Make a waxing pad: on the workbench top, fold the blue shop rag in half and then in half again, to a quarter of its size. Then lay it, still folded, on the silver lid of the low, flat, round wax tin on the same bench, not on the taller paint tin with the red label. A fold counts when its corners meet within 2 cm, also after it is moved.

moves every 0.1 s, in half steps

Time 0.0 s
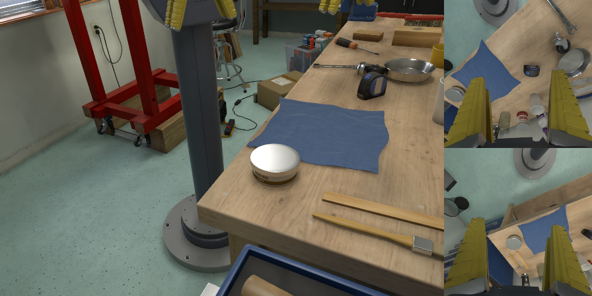C534 R487543438500600500586500552110e407491406 L580549476500600500585500552110e636501540

hold
R503506497502504498500 L496504499500504498500
R507516494501508494494 L487512499501508494495
R513534485501518487500 L470528494501518487500
R521550477504528481489 L453542492500528482490
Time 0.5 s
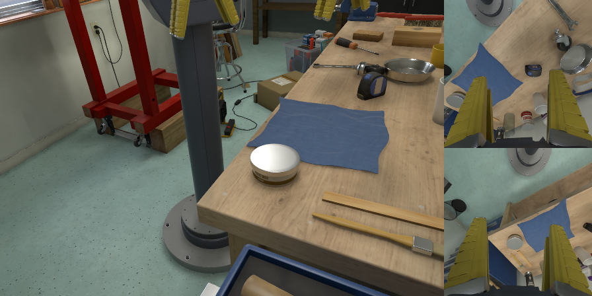C534 R489548436506600501590494544101e405495405 L575553475506600500590494544103e635501536

R530566471504536474500 L440556489501538475500
R536576467506542470494 L432564489499542469494
R537582465505546468500 L426568488501546467500
R536584461505548468495 L424568489501546469495
R537584463505548466500 L426568488501546469500
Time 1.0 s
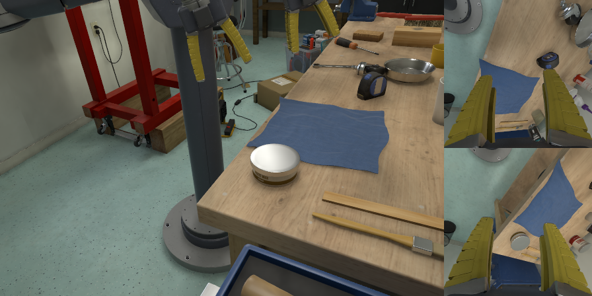C534 R498568427532595499595469506089e398519406 L557570472532594493595468507090e621500506

R539584463505548466494 L425570486501546469495e391488363
R537582463505548466500 L425568486501548469500e371490365
R535580465505546466497e473614537 L425568486501548469495
R530574471504540470500 L434566488500546471500e352504390
R525570474503534475500 L444564488500542471500e350500409
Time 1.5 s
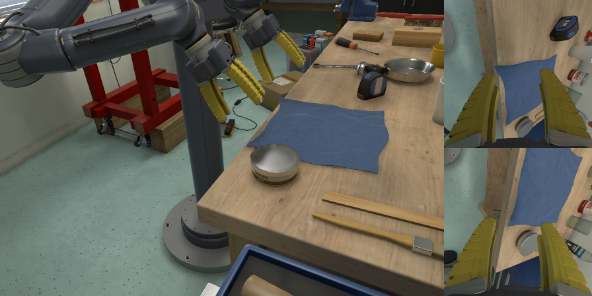C534 R507589418553584486578446469081e391547414 L539588468552582475576443470081e587499471

R522564479500524482500 L463562490499530480500e387514437
R519560483500512490500 L477562491502514491500e440538469
R518558488 L494562493e483550489
R515558493 L505562493500500502500e502550498
R509550496 L507552494e507542503
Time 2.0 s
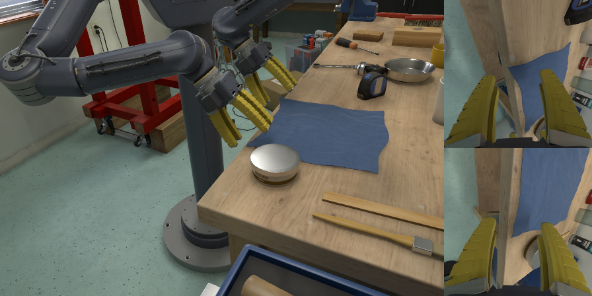C534 R512605415557580482572441463081e392560419 L535605466555578471569438462081e571508462

R507536496 L507538496
R503522497 L506522499
L502510500
hold
hold
R500502500 L500502500
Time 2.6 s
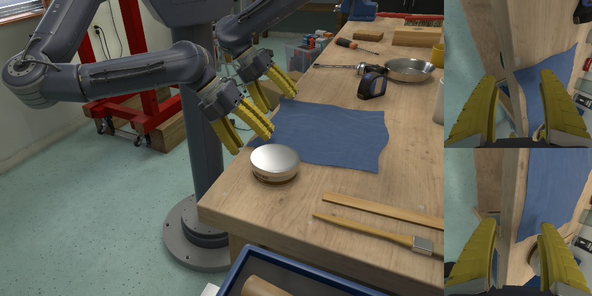C534 R512608415557580482572441463081e392563421 L536609466554579471569438462081e572512463

R502518502 L502516502
R502532502 L503532503
R500536502 L501534504e487520495
R500526500 L498526502e485512495
R498514502 L498514500e491506496
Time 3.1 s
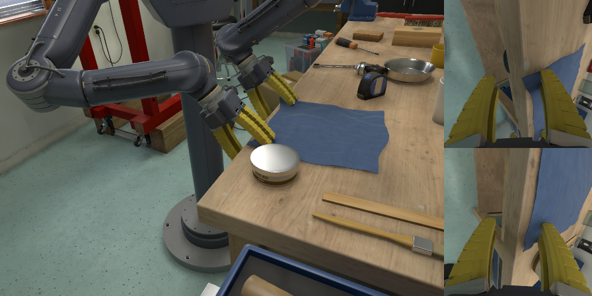C534 R513614415557580482571440463082e393566423 L537615466554578470569438463082e570516462

R495512505 L498508502
R483512516 L492508510
R471510527 L484508520
R463510535 L479506527
R464506533 L479502525
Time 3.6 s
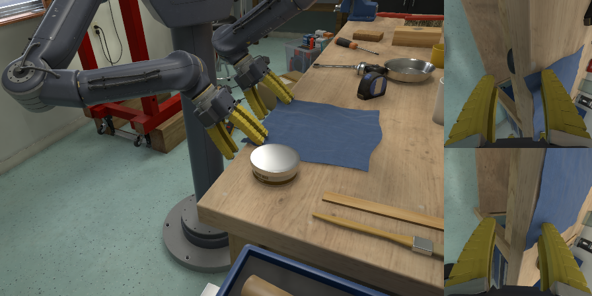C534 R508614419558579481571439464083e388567425 L534615469555578470568437463083e565517460

R476494522 L489490515500500502500
R493484506502500500500 L500480502500500500500
R522482489499500496500 L522480489499500496500
R540490479497500495500 L536488479497500495500
R548500475497500495500 L544498476497500495500
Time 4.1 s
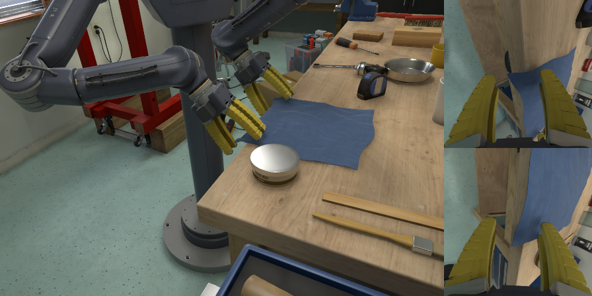C534 R509611419560578481569438464081e388567424 L536612469557576469567435463081e565513460

R540504479499502494500 L540500479497500495500
R524502488 L526502488
R509500496500500498500 L509500494500500498500
hold
hold
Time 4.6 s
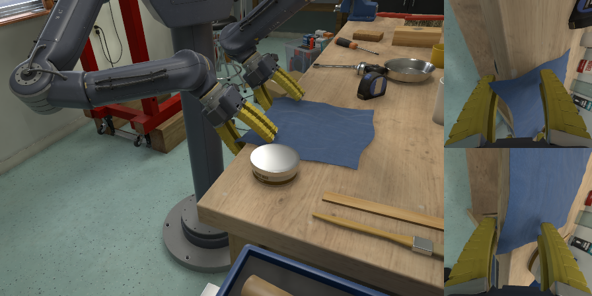C534 R515612416562576480568436464081e392568424 L542612466559574468565433464081e568511461

R502494502500500500485 L502494502500500500485
R502488502500500500471 L502488502500500500471
R498482502 L498482502
R493480504500500500460 L493480504500500500460
R489480505500500500460 L489480507500500500460
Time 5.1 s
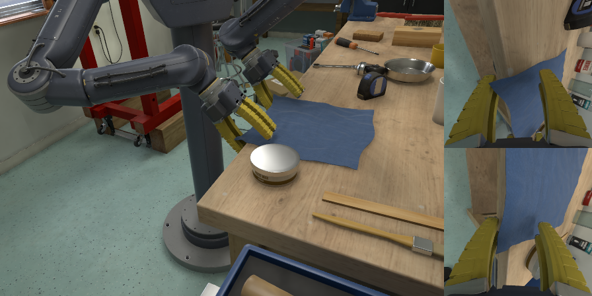C534 R515609417562576480568436464067e392567423 L542608467559574468565433464074e567508461

R485482507500500500460 L485482507500500500460
R484484510500500500471 L483484508500500500462
R483486508500500500470 L483488508500500500461
R485490507 L486492509
R485496507500500500486 L488496509500498500478
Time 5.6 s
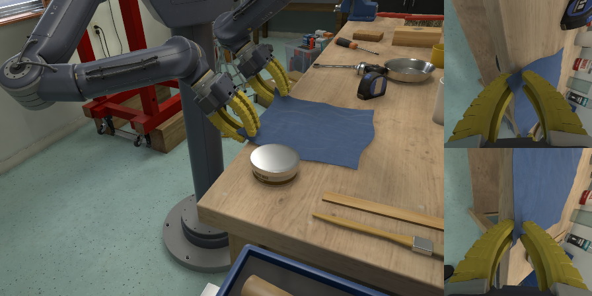C534 R511605419562576480567436464012e388564423 L538605469559574468565433464011e564506460

R487502507 L487502507
R491508506 L489508505
R493510504 L493510504
R493510504 L495510503
R494506501 L497508503
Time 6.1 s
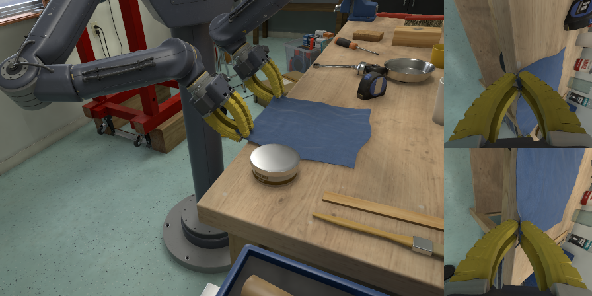C534 R508606420562576480568436464000e386565424 L535606470559574468565433465000e561508459

hold
hold
hold
hold
hold
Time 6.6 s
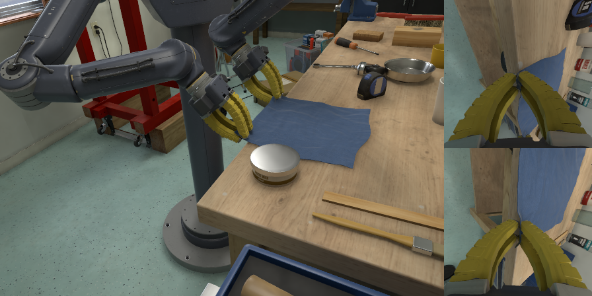C534 R508607420562576480568436464000e385565424 L535607470559574468565433465000e560509458

R500488502 L500488500
R500472502 L500472500
R500448500 L500448500e509456504
R500430498 L500430500e512442508
R502420500 L500420500e515432511
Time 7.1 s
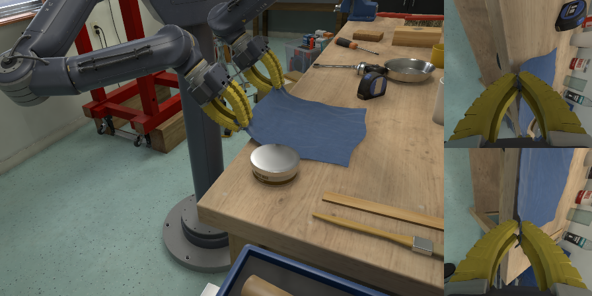C534 R508597420562576479567435464000e386560421 L535597470559574468566433465000e562500459

R502422500 L502422498e513430513
R502440500 L502438498e511446512
R502460500 L502460500
R502480500 L502482500
L500494500
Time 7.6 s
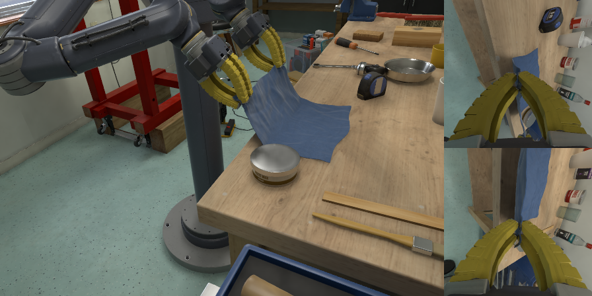C534 R508583421562576480568436464000e388553417 L535583470559575468566433465000e565488462

hold
hold
hold
hold
hold
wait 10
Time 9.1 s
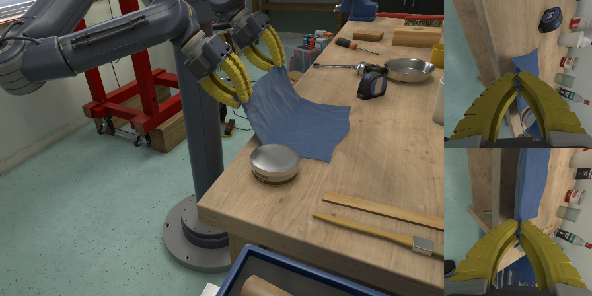C534 R508583420562576480567436464000e388552417 L535583470559574468565433465000e565488462

hold
hold
hold
hold
hold
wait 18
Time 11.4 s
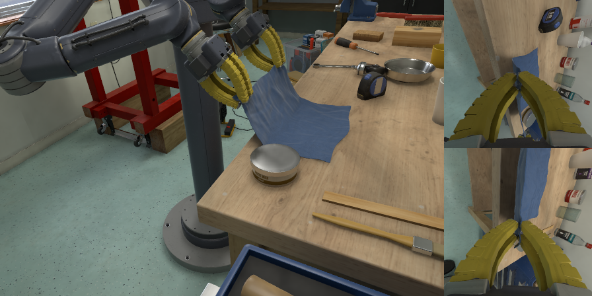C534 R508583420562576480567436464000e388552417 L535583470559574468565433465000e565488462

hold
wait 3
R509502496 L509504494
R524506486 L522510489
R548514475500498500500 L544518478
R566522465 L558524468500498500500
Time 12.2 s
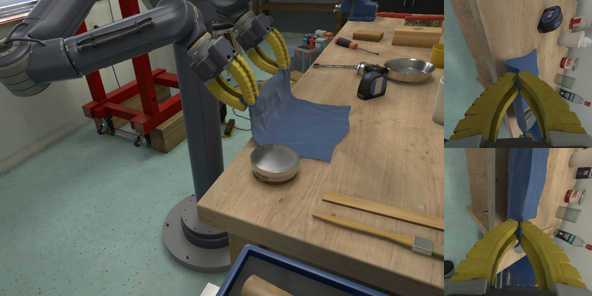C534 R513585418562576480568436464000e392553416 L540585468559574468565433465000e569488464

R575528460500496500500 L567530462e568510528
R575534459 L570536464500498500500
R569540462 L566540467
R562544467 L559540470
R552540474 L550536474
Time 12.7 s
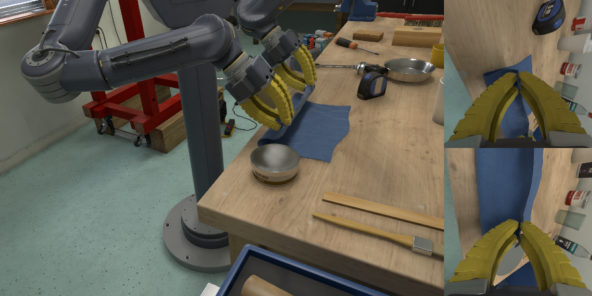C534 R532594408562576481568436465000e409558415 L557595458560574469566433466000e584492471

R544534478 L542532478
R538530479 L539528481e533520517
R536528479 L537524481e531520518
R531522485 L529520485
R524516488 L522514489
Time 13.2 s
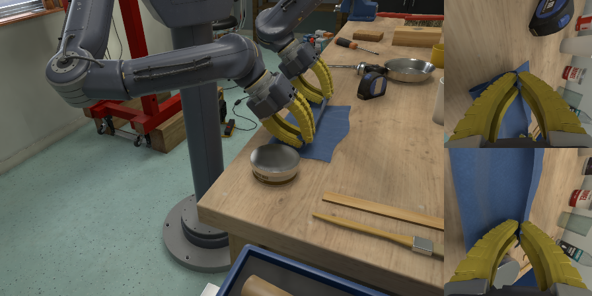C534 R542601403562576481568436466000e419562416 L567602453559574469566433466000e592496475

R513510493 L513506493
hold
R500500500 L498500500
L498500500
hold
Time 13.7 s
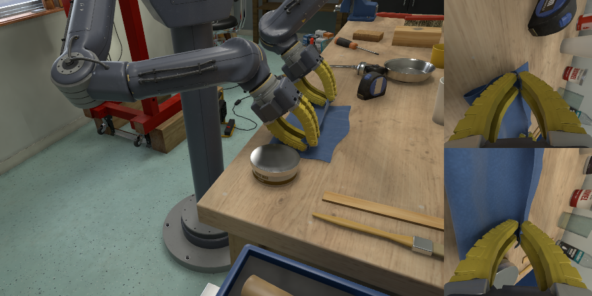C534 R544603402562576481568436466000e421563417 L568603453559574469566433466000e593497476

hold
hold
hold
hold
hold
hold
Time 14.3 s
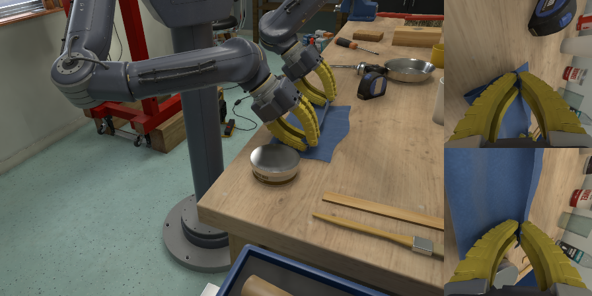C534 R544603402562576481568436466000e421563417 L568603453559574469566433466000e593497476

hold
hold
hold
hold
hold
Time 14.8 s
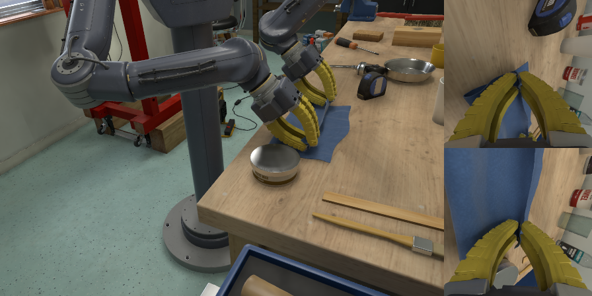C534 R544603402562576481568436466000e421563417 L568603453559574469566433466000e593497476

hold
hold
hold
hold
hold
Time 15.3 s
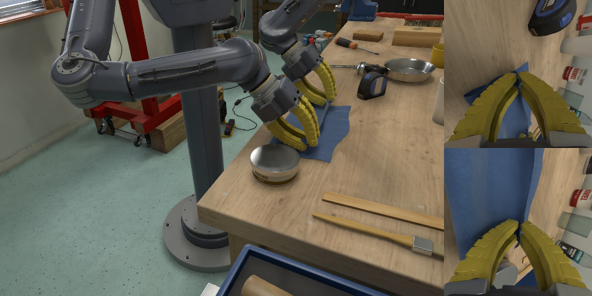C534 R544603402562576481568436466000e421563417 L568603453559574469566433466000e593497476

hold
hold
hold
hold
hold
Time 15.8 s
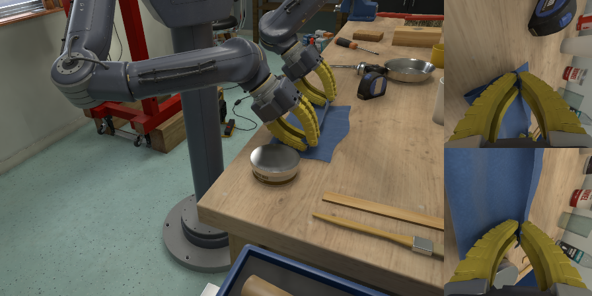C534 R544603402562576481568436466000e421563417 L568603453559574469566433466000e593497476

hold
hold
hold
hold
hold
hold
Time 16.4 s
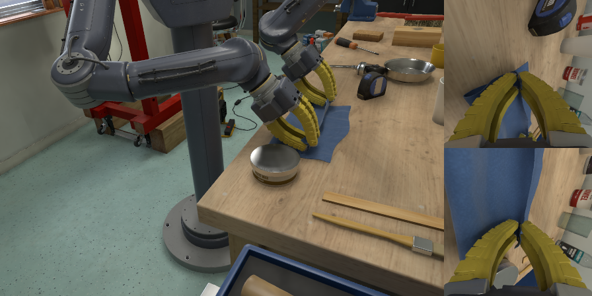C534 R544603402562576481568436466000e421563417 L568603453559574469566433466000e593497476

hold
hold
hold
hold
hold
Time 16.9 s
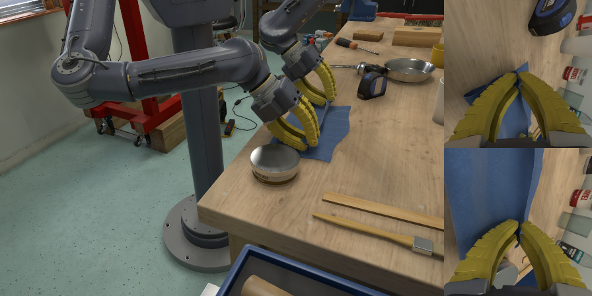C534 R544603402562576481568436466000e421563417 L568603453559574469566433466000e593497476

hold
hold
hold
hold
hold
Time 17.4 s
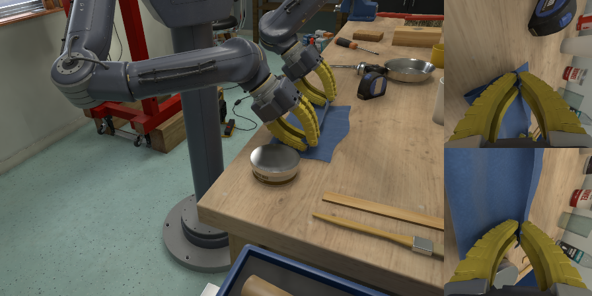C534 R544603402562576481568436466000e421563417 L568603453559574469566433466000e593497476

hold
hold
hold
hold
R502498500500500500520 L502500500500500500520
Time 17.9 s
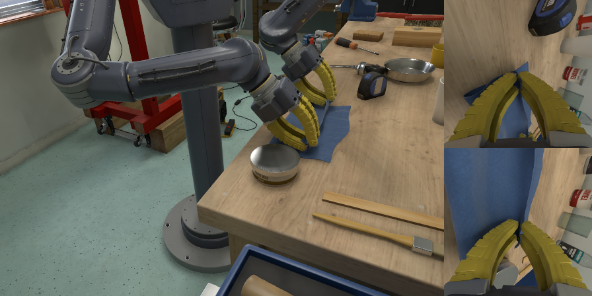C534 R544603402562576481568436466000e421563417 L568603453559574469566433466000e593497476

R502498500500500500538 L502498500500500500538
R505496497 L505494497
R507492496500500500537 L507492496500500500536
R511488493 L511490493
R511488493 L511490493
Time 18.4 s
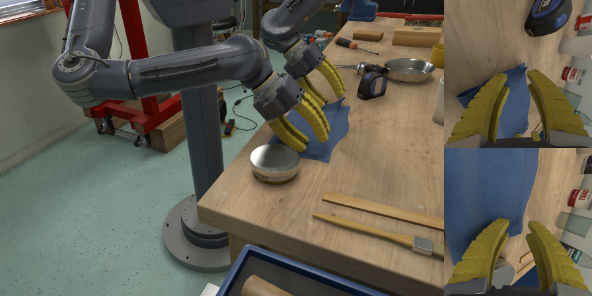C534 R545601401562576481568435466042e422561416 L570601452559574469566433466043e594495477

R511492493 L511490495
R511492495 L509490496
hold
L502498498
hold
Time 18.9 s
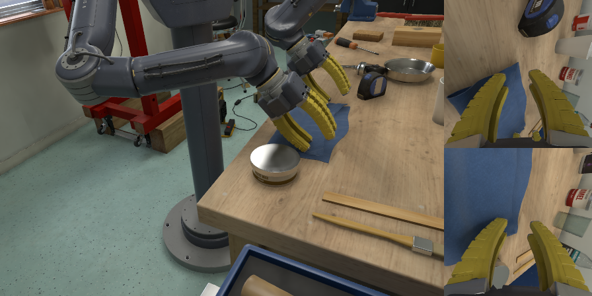C534 R547599400562576481568436465043e425560415 L572599451559574469566433466043e596493478

hold
R496488501 L498490502
R492474502 L495480503
R487454505 L488470501498496502500
R479442507 L485468495499492504505
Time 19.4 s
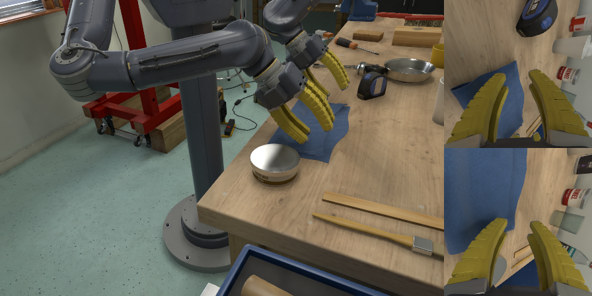C534 R545593401562576481568435466043e423557414 L570595451559575470567434467043e595490479

R462428506 L483472489498484509500
R448422506e455458483 L485482487497474513511e514506509
R436422500e444456486 L484494483494464518500e521522510
R426428492500500502509e432456489 L483500479493458522518e521532510
R413448477 L482504473493454522500e521536510
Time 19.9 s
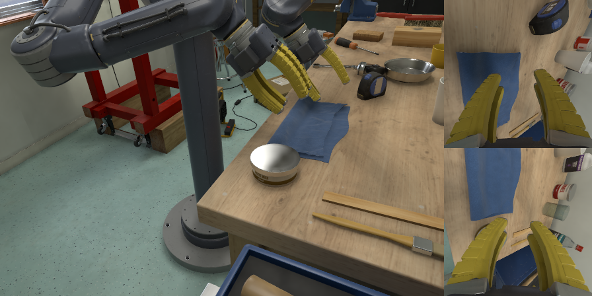C534 R530573400562576480568436466043e410546410 L566591447554582483582444492062e599492481

R404468464502498500517 L482506473493454524507
R402484455502498500500 L479506472493454524500
R402490455500500500523 L479506472491454525506
R401492453 L479508472491454525500
R401494453500500502508 L481508471491454525506
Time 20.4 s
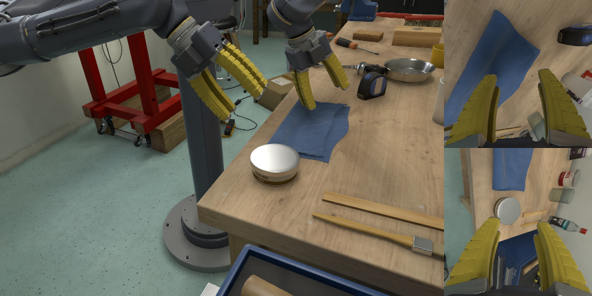C534 R504569389562576481568435466072e386541413 L560593439539592497587464532079e603502483

R401494451 L479506472493456522500
R401492451500500500508 L479506472493456522506
R401492453 L479506470491454525500e513550511
R403492452500500500508 L481506471491454525507e516554515
R403494452 L482508473491454525500
